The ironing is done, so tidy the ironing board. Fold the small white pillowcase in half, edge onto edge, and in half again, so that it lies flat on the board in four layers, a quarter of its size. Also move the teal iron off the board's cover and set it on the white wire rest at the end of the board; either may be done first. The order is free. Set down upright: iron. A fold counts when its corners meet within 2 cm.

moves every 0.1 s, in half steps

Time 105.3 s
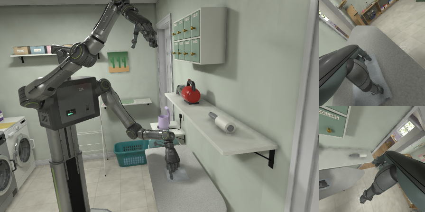C515 R484490521500600500581500442114t518487647i525624648m505625649r485625645l467623622e404498531 L511698574500600499484501599071t520506647i519388650m508448588r488452579l475454571e445651653

L529458506t500500501i500502501
L561458510t499503501i500496500
L583472514t498504500i499492498
L589488516i499492498
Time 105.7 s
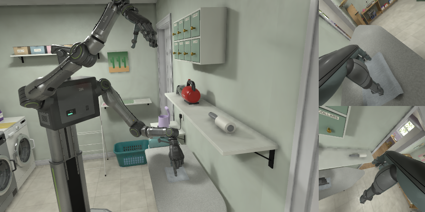C515 R483489521500600500581500442114t518487647i525624648m505625649r485625645l467623622e404498531 L518693575499600500484500599075t519509648i519384650m508448588r488452579l475454571e451646653

L573506514
L551522510i500497499
L526530505
L510532502
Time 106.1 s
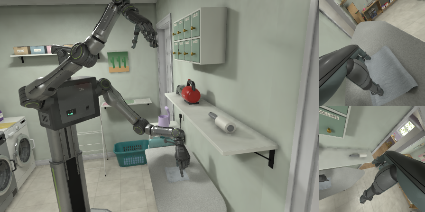C515 R484490521500600500581500442114t518487647i525624648m505625649r485625645l467623622e404498531 L528696577499600500484500599078t518510647i518381649m508448588r488452579l475454571e458641651

L502522500
hold
hold
hold
Li500495498
